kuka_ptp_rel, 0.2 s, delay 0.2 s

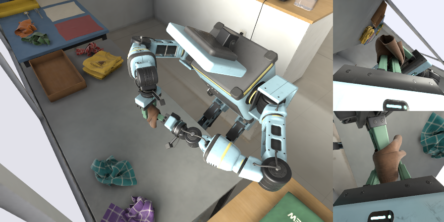R joints 142 16 -85 83 106 -103 -36, 525 -46 212, 1 -1 -100, 96 27 1, 44. L joints 120 44 -90 117 16 1 -173, 516 -25 218, 27 -96 0, 43 12 89, 8. Torso joints 307. Base. Camera 838 501 954, -39 -52 -76, -80 60 0

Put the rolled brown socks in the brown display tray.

R: PTP_REL {A1 0.00, A2 -0.06, A3 -0.02, A4 -0.06, A5 0.02, A6 -0.10, A7 -0.05}
R: GRIP(36.7)
L: GRIP(9.1)
